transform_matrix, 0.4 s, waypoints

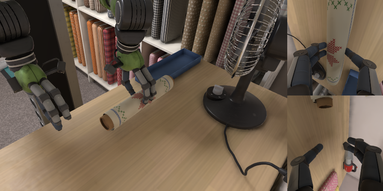R 471 -200 124, 82 0 -57, 57 0 82, 62, tips 0 -40 146, 12 39 147, -12 39 147. L 508 31 85, 44 -1 -90, -90 1 -44, 42, tips 0 31 145, 12 -29 146, -12 -29 147. Base. Camera 821 -301 482, -51 56 -65, 71 70 4
right matrix: 0.002 0.570 0.821 0.471 1.000 -0.001 -0.002 -0.200 -0.001 0.821 -0.570 0.124; gripper: 0.062; thumb: 0.000 -0.040 0.146; index: 0.012 0.039 0.147; middle: -0.012 0.039 0.147
left matrix: -0.010 -0.897 0.442 0.508 -1.000 0.009 -0.006 0.031 0.001 -0.442 -0.897 0.085; gripper: 0.042; thumb: 0.000 0.031 0.145; index: 0.012 -0.029 0.146; middle: -0.012 -0.029 0.147
base: 0.000 0.000 0.000

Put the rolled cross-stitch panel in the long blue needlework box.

right matrix: 0.002 0.571 0.821 0.471 1.000 -0.001 -0.003 -0.200 -0.001 0.821 -0.571 0.124; gripper: 0.063; thumb: 0.000 -0.041 0.146; index: 0.012 0.040 0.147; middle: -0.012 0.040 0.147
left matrix: -0.009 -0.895 0.446 0.447 -1.000 0.006 -0.007 0.126 0.004 -0.446 -0.895 0.089; gripper: 0.028; thumb: 0.000 0.020 0.143; index: 0.012 -0.020 0.145; middle: -0.012 -0.018 0.144
